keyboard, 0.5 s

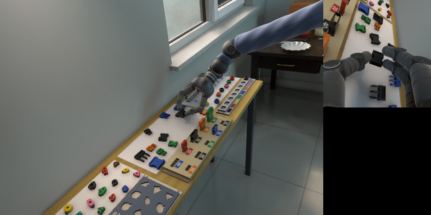R 12 602 926, -73 51 -47, -69 -53 50, 21, tips 0 -23 177, 15 19 177, -15 22 178. Base. Camera 691, -8 53 85, 99 16 0

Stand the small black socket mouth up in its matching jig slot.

> d69 r51 s17 i40 q21 l1 x15
